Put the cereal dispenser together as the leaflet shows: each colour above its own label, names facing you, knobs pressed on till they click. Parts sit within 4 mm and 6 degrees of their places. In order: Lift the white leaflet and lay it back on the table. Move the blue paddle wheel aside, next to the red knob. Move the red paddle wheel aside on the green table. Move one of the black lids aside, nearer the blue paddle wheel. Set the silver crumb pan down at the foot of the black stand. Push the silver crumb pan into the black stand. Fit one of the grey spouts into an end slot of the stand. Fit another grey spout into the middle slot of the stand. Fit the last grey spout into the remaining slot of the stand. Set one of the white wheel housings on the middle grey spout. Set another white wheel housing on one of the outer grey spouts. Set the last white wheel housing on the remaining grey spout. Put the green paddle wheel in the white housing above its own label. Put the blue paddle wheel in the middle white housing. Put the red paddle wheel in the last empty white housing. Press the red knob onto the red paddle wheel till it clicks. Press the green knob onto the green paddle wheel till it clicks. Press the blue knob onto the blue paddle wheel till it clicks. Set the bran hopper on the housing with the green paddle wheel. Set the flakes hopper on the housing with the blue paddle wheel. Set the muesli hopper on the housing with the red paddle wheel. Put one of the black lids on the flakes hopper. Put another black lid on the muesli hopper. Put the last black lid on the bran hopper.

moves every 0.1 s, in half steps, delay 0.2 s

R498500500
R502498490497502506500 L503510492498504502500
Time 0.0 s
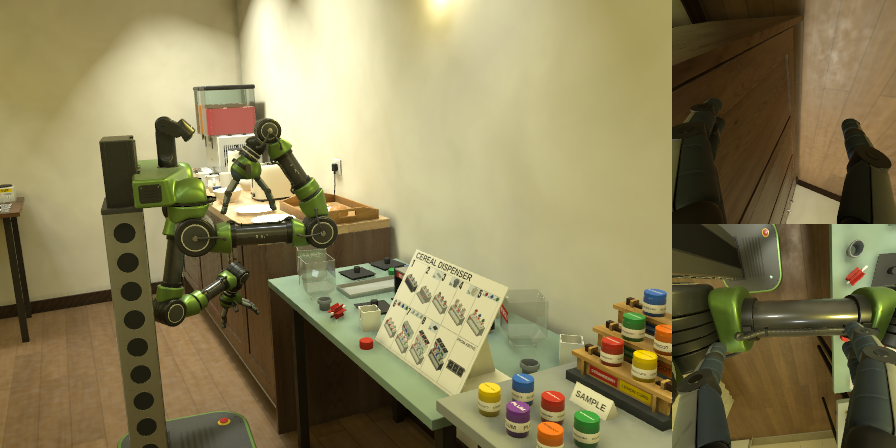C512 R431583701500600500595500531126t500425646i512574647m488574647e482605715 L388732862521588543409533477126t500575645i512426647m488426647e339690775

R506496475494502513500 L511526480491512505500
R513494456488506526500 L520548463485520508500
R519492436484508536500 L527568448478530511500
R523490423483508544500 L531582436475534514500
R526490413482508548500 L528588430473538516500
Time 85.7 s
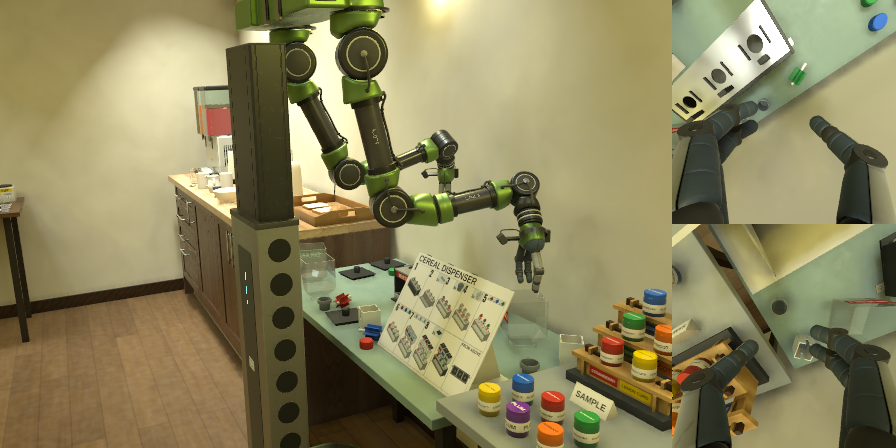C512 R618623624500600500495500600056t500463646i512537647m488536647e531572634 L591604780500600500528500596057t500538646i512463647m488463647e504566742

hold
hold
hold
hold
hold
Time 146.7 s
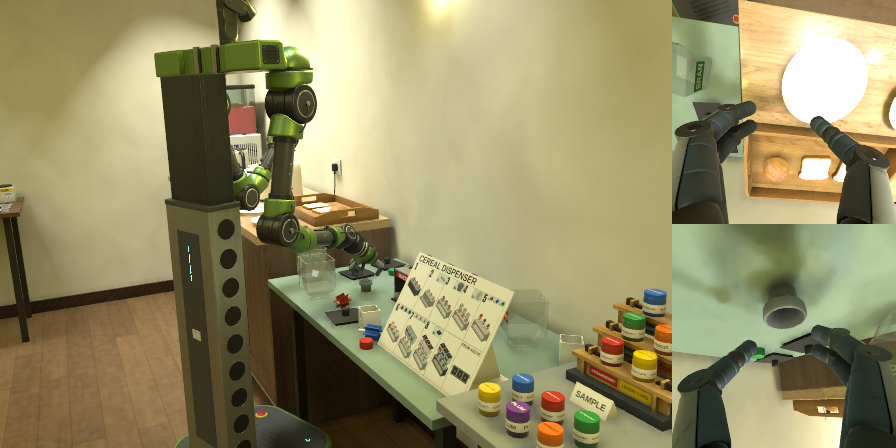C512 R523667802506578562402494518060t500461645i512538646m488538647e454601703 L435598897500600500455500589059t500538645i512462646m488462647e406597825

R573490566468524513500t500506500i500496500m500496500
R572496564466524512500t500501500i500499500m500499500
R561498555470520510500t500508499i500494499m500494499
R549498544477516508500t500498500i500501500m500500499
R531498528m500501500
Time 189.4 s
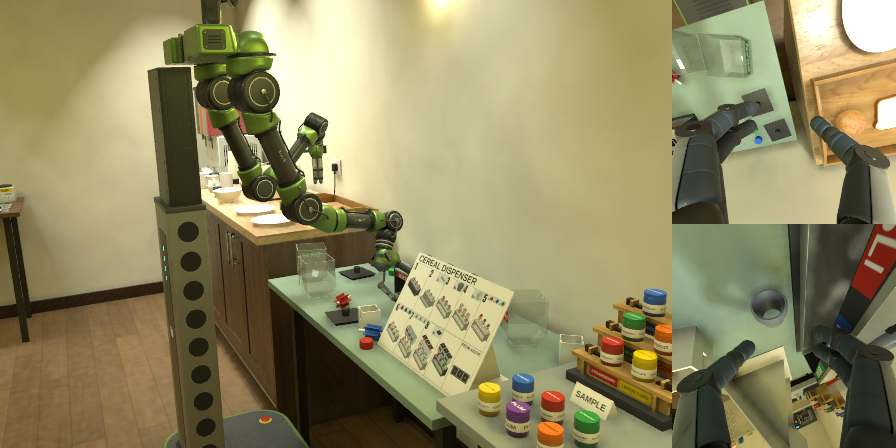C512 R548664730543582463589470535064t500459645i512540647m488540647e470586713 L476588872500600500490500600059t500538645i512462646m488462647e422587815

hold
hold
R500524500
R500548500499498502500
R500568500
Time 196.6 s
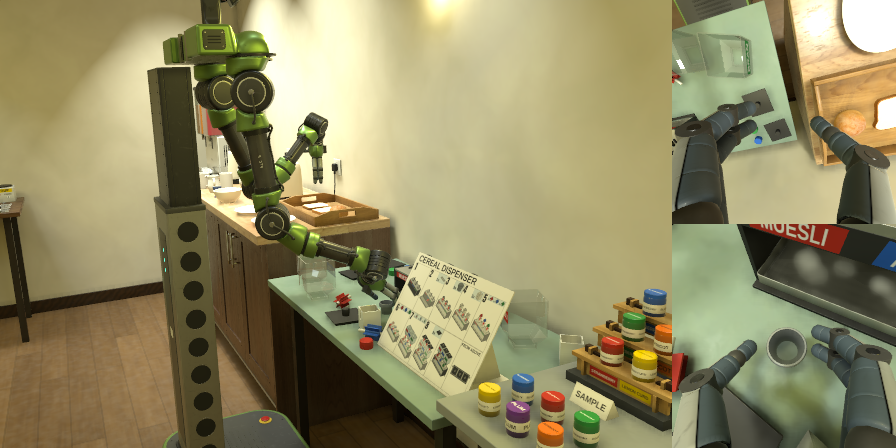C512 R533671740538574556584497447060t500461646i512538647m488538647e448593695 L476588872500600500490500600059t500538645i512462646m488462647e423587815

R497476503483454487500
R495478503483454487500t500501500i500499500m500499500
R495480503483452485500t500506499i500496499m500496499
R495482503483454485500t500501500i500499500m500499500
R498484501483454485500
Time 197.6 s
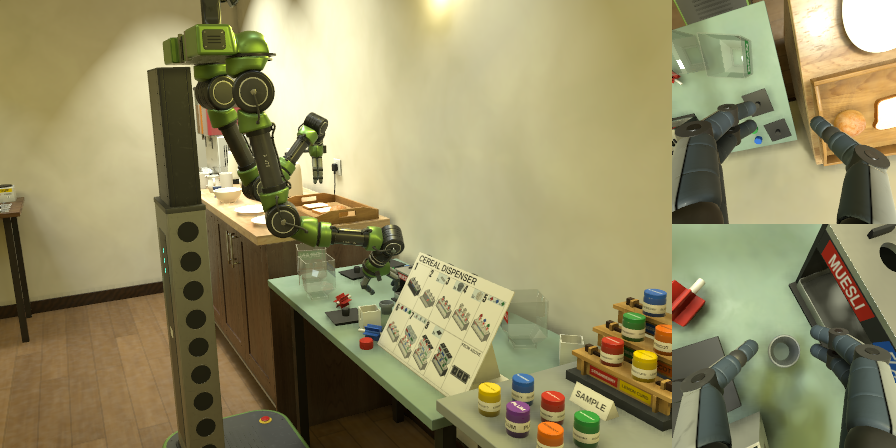C512 R532664741518581555596474507057t500462646i512537647m488537647e456592697 L476588872500600500490500600059t500538645i512462646m488462647e423587815

R502492501483454485500
R502494499481454486500
R502494499481454486500
R502494499481454486500
R504494499481454486500
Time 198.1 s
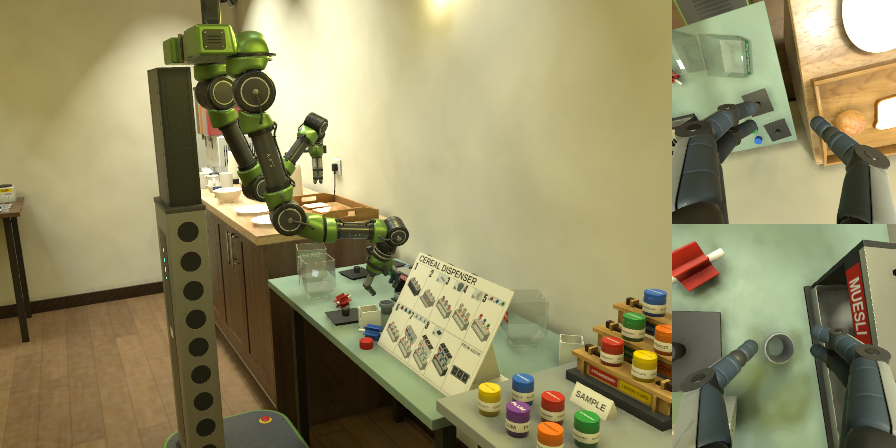C512 R532663741509587549585467542057t500462646i512537647m488537647e460591699 L476588872500600500490500600059t500538645i512462646m488462647e423587815

R502494501481454486500
R502494499481456486500
R502492501481456486500
R502492499480456488500
R504492501480454490500
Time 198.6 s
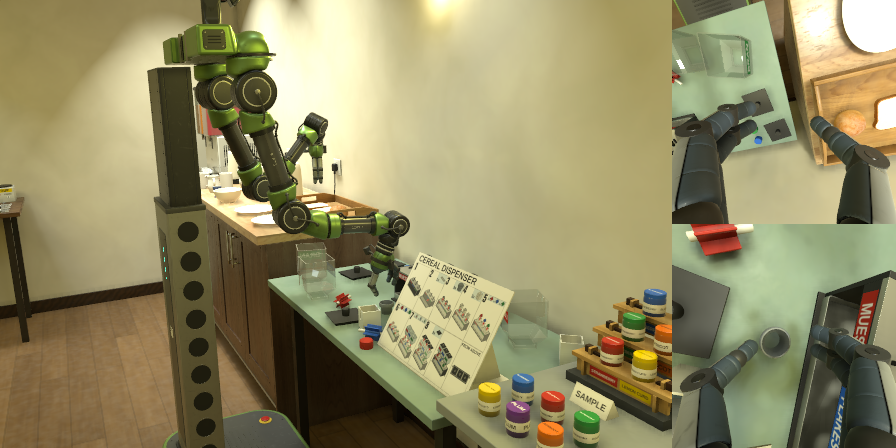C512 R533662741504592540565467569057t500462646i512537647m488537647e462590702 L476588872500600500490500600059t500538645i512462646m488462647e423587815

R502492499480454490500
R502492501480452490500
R502492499480454490500
R502490501477454492500
R502490499477454492500
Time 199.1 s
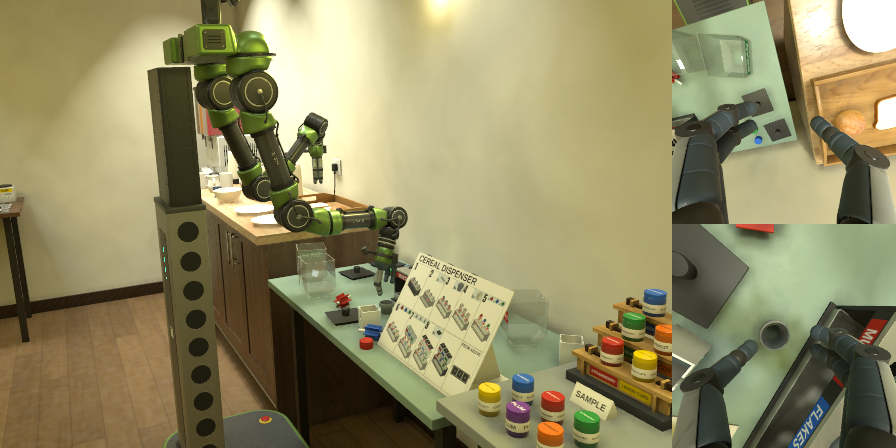C512 R533661741499596529541473587057t500462646i512537647m488537647e463590705 L476588872500600500490500600059t500538645i512462646m488462647e423587815

R502492501477454492500
R502492501477454492500
R500494500477456494500
R500494500477456494500
R500496500477456494500
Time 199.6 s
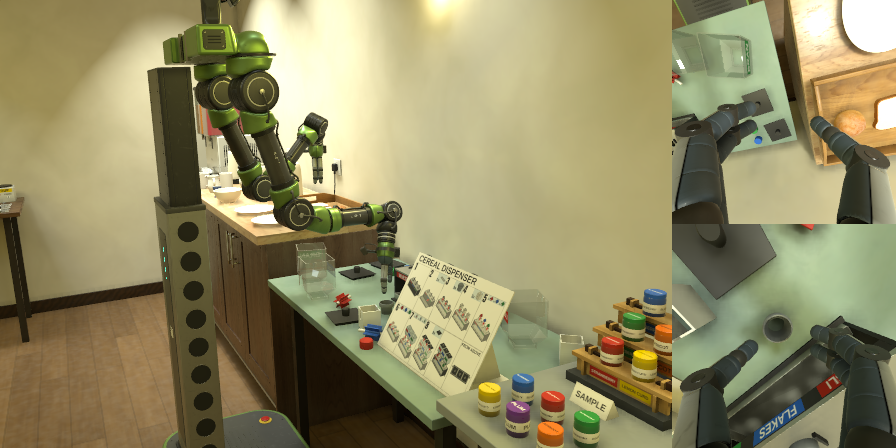C512 R534660741498599514511486598057t500462646i512537647m488537647e463590707 L476588872500600500490500600059t500538645i512462646m488462647e423587815

R500500500481460493500
R500508500483466493500
R498520499488478497500
R498528499
R498524499
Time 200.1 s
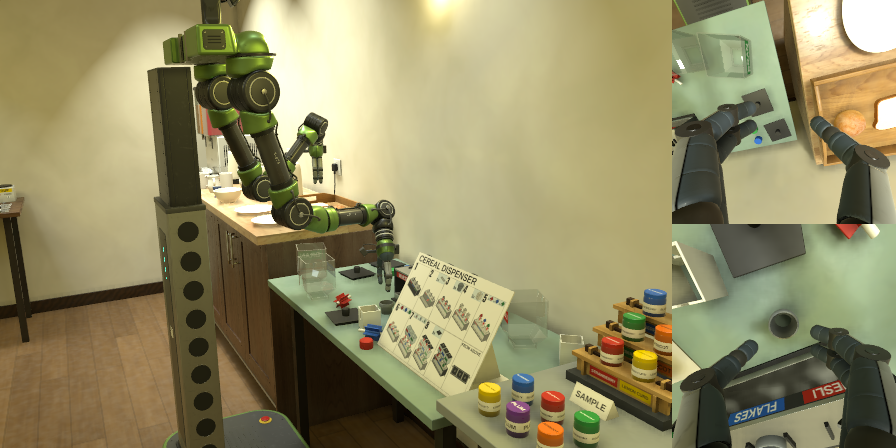C512 R534661740500600500485500599057t500462646i512537647m488537647e461590709 L476588872500600500490500600059t500538645i512462646m488462647e423587815

hold
R499506498
hold
R499500498
hold
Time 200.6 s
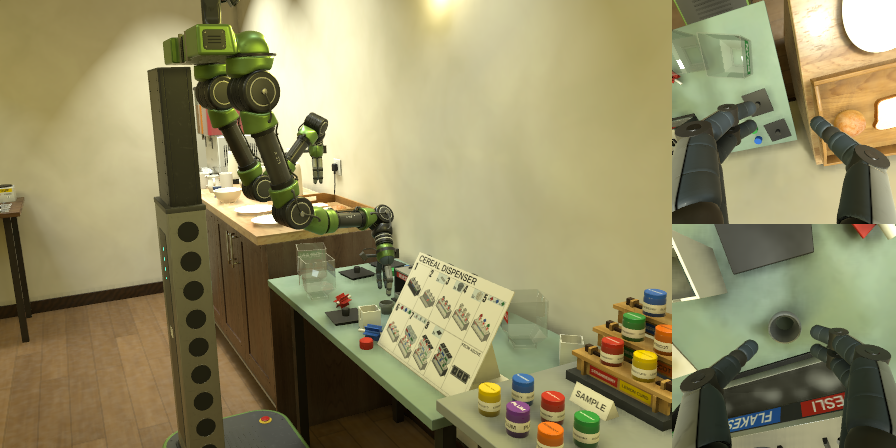C512 R534664740500600500484500599057t500462646i512537647m488537647e462589710 L476588872500600500490500600059t500538645i512462646m488462647e423587815

R498504499
R500524500
R500548500502500499500
R500564500
R500566500t500504500i500496500m500496500
R500550500t500505500i500495500m500495500
R499532498t500505500i500495500m500495500
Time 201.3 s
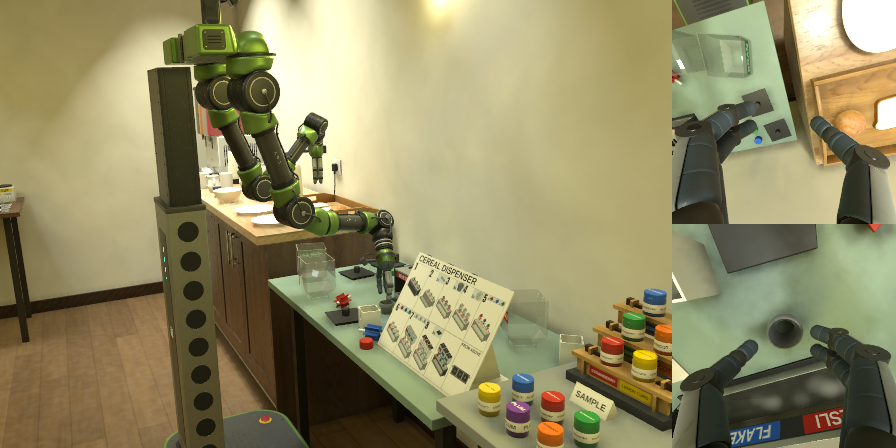C512 R534671741500600500484500599057t500462646i512537647m488537647e464589711 L476588872500600500490500600059t500538645i512462646m488462647e423587815

R499516498t500505500i500495500m500495500
Rt500505500i500495500m500495500
Rt500505500i500495500m500495500
Rt500501500i500499500m500499500
Rt500509497i500493498m500494498
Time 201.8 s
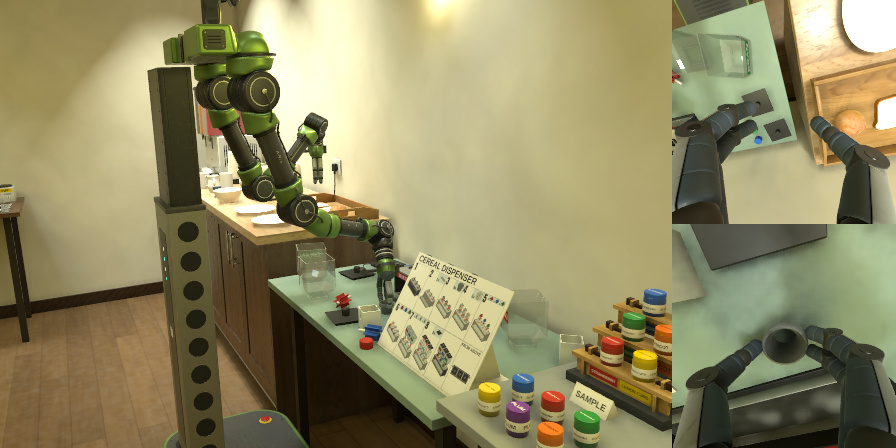C512 R535676741500600501484499599044t500469646i512530647m488530647e465588712 L476588872500600500490500600059t500538645i512462646m488462647e422587815

Rt500518495i500487497m500487497
R498496499t500523492i500483495m500483495
R498476499t500521493
R500450500500498500500t500521493i500482495m500482495
R505420505498492499500
R511400511498484501500
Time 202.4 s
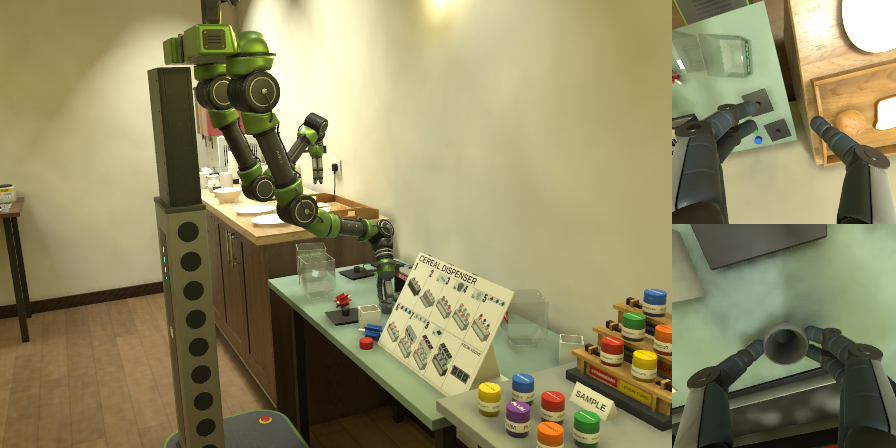C512 R535675741500600501484499599041t500471645i512530647m488530646e464588711 L476588872500600500490500600059t500538645i512462646m488462647e423587815

R519386522498478501500
R529380531499474504500
R539380540499470502500
R549386547499468502500
R562398555500468500500
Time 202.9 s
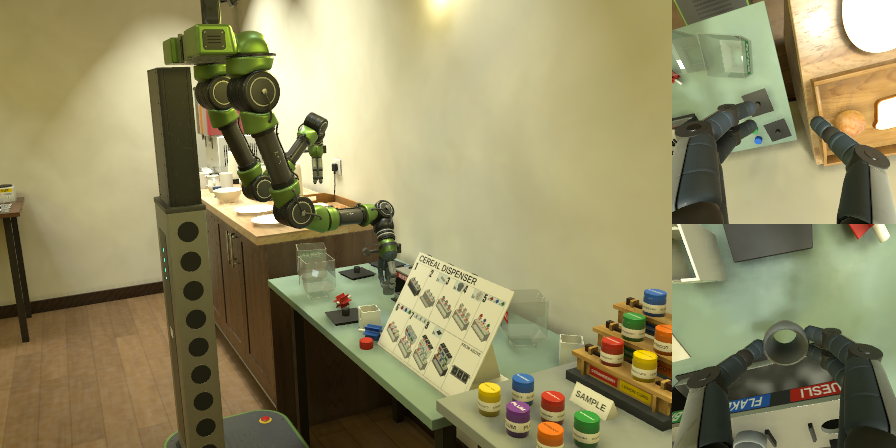C512 R538656744499600500473500596041t500471645i512530647m488530646e464588712 L476588872500600500490500600059t500538645i512462646m488462647e423587815

R574414562500466500500
R587438568501466498500
R595460570501464498500
R593486568501464498500
R581506558502466499500
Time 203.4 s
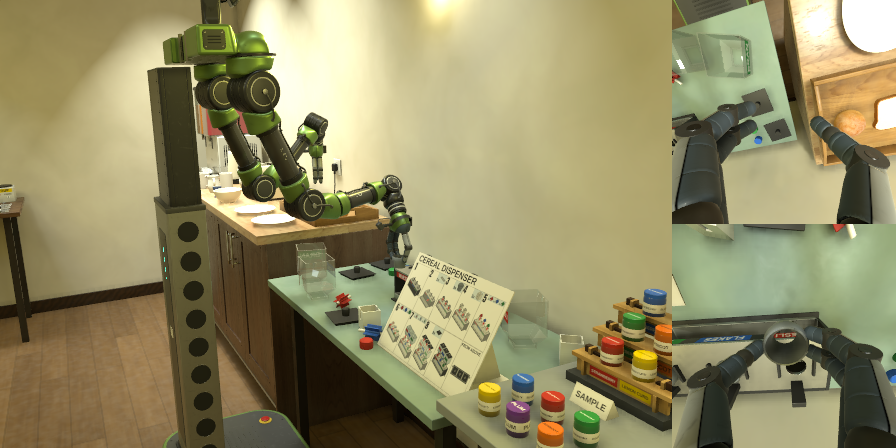C512 R553638757499600500450500587041t500471645i512530647m488530646e475582721 L476588872500600500490500600059t500538645i512462646m488462647e423587815

R559522541503474497500
R533530524
R514528510501492498500
R504522501
R500514500
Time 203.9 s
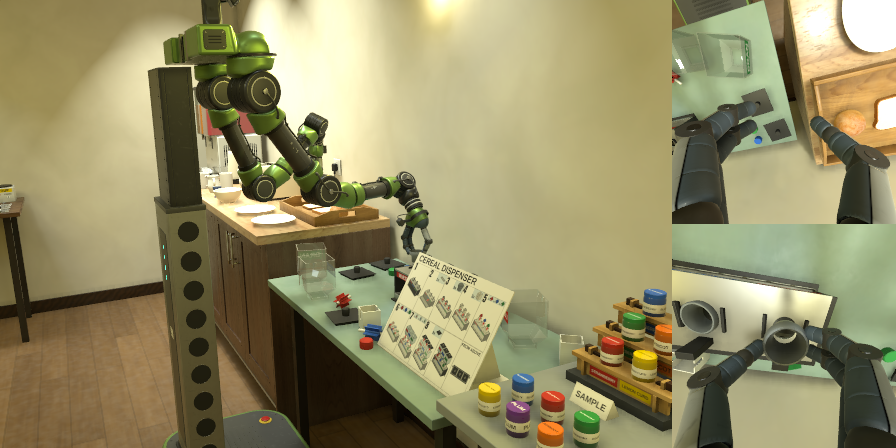C512 R564641765500600500437500578041t500471645i512530647m488530646e484575727 L476588872500600500490500600059t500538645i512462646m488462647e422587815

R499510498
hold
R499502498502500499500
hold
hold
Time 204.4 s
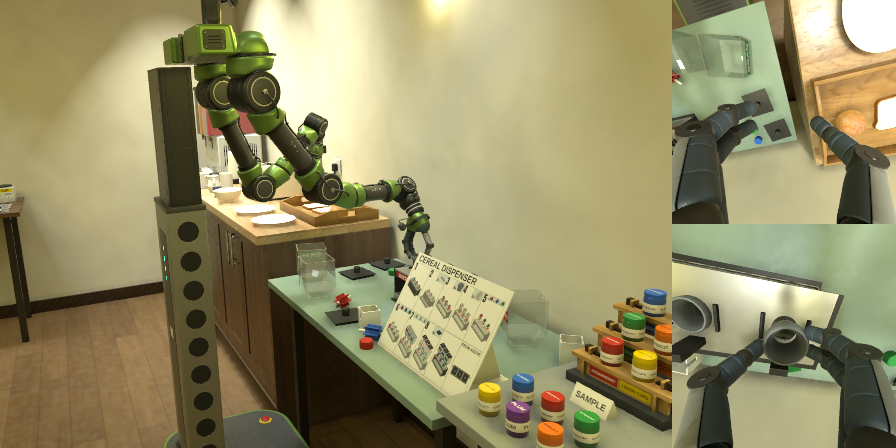C512 R565644765500600500436500577041t500471645i512530647m488530646e485575728 L476588872500600500490500600059t500538645i512462646m488462647e422587815

R499498498500500500500
hold
hold
hold
R497504495510500493500
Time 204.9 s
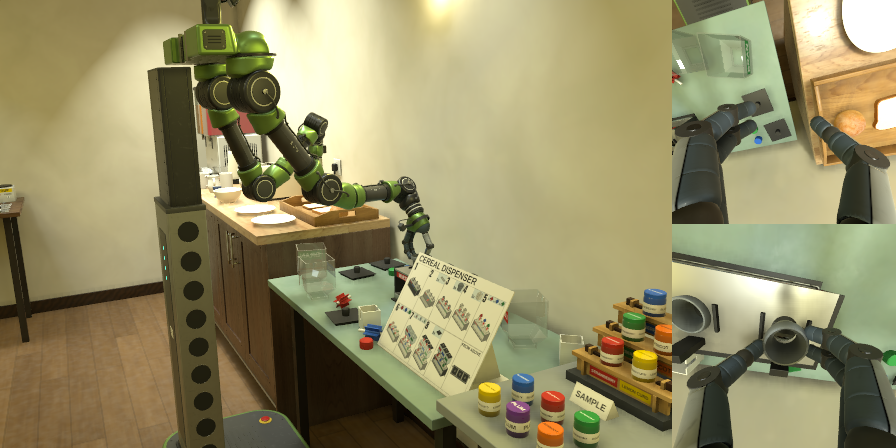C512 R565644765500600500436500577041t500471645i512530647m488530646e484575728 L476588872500600500490500600059t500538645i512462646m488462647e422587815

R496510493519500483500
R493514490523500477500
R493514490521500477500
R492512492
R492512492508500492500
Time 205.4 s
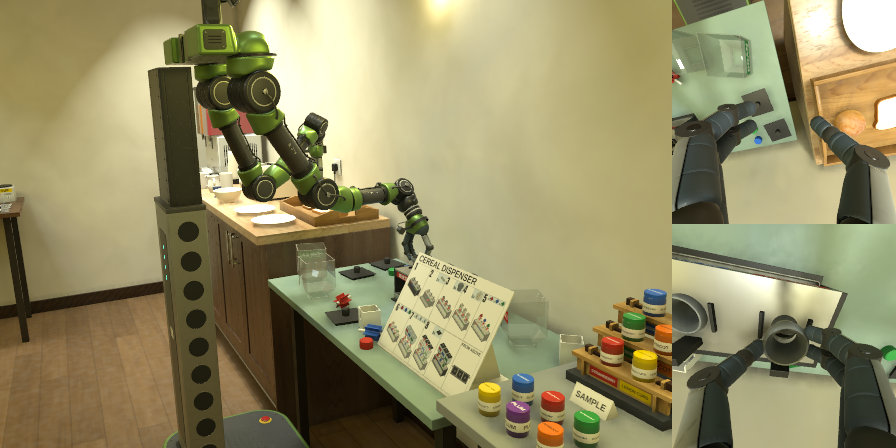C512 R565646765508599509436498577041t500471645i512530647m488530646e478581722 L476588872500600500490500600059t500538645i512462646m488462647e422587815

R491512493502500499500
R493512494499500504500
R500516500490500512500
R507518504482500520500
R509518507481500522500
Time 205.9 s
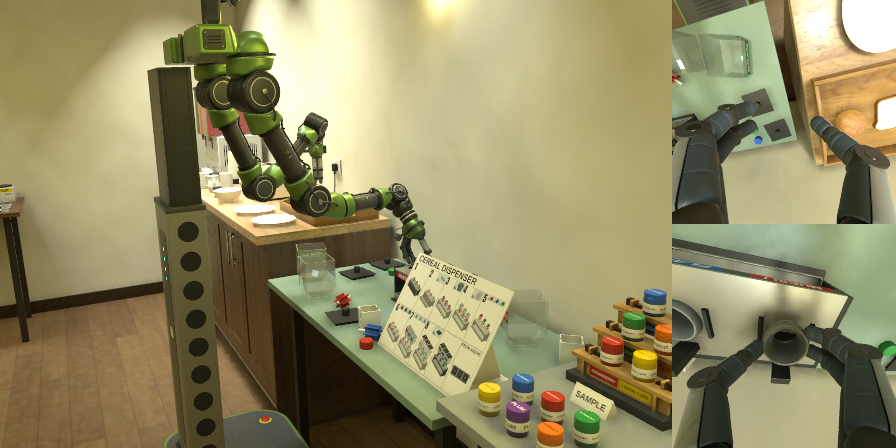C512 R564648764512598513436498577041t500471645i512530647m488530646e476582720 L476588872500600500490500600059t500538645i512462646m488462647e422587815

R507514506484500518500
R503506503490500512500
hold
hold
R499498498
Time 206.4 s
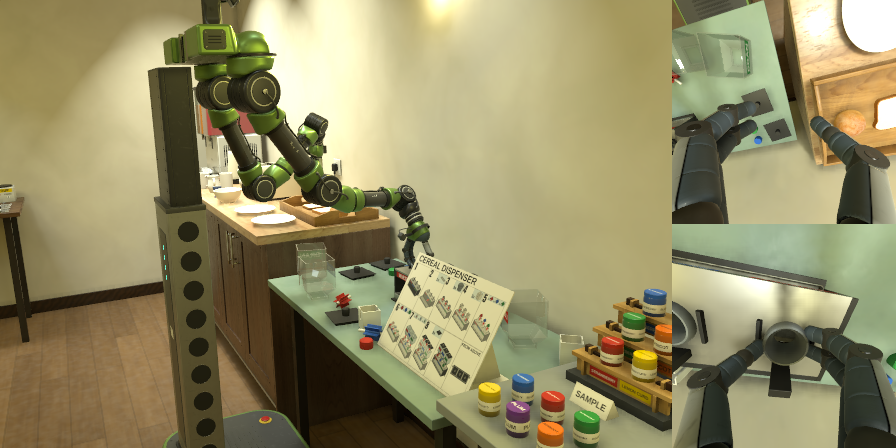C512 R565651765500600503436498577041t500471645i512530647m488530646e485575727 L476588872500600500490500600059t500538645i512462646m488462647e422587815

Rt500520494i500481494
hold
Rt500515496i500486496m500486496
Rt500505499i500495499m500495499
Rt500499500i500501500m500501500
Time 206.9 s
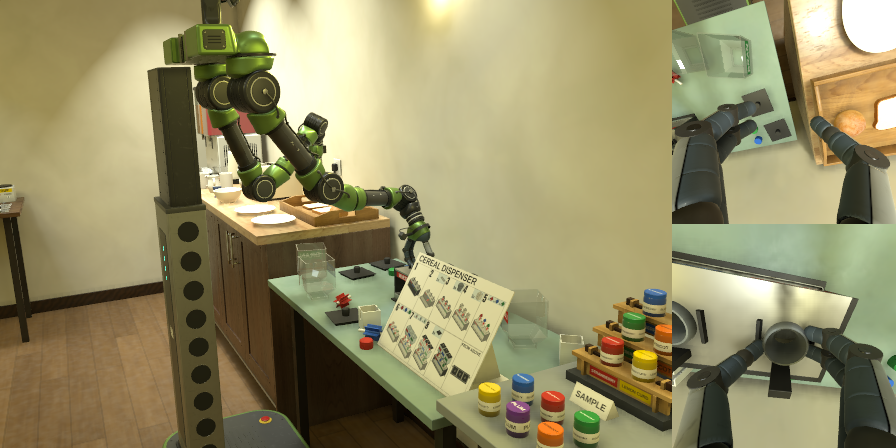C512 R565651765500600502436498577041t500471645i512529646m488530646e486574728 L476588872500600500490500600059t500538645i512462646m488462647e422587815

Rt500498500i500502500m500502500
Rt500497500i500503500m500503500
Rt500497500i500504500m500504500
Rt500497500i500504500
Rt500497500
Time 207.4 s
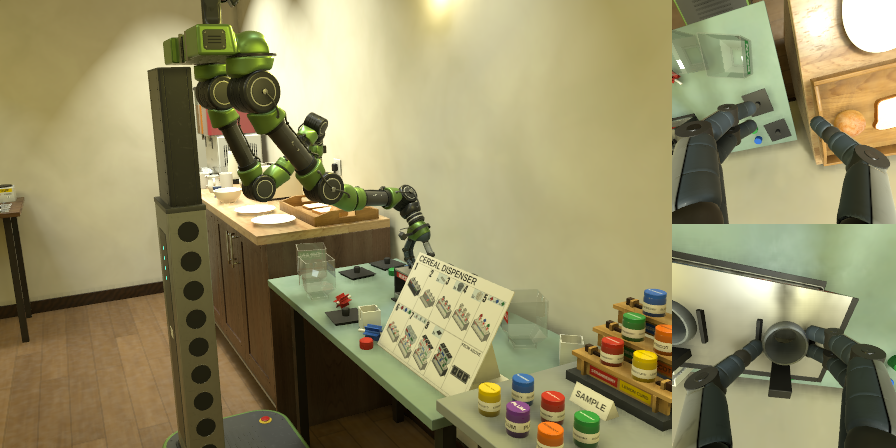C512 R565651765500600503436498577048t500467645i512533646m488533646e486574728 L476588872500600500490500600059t500538645i512462646m488462647e422587815

hold
hold
R497494497t500499500
R494474492500502500500
R486454484500506500500
R464446457500514500500
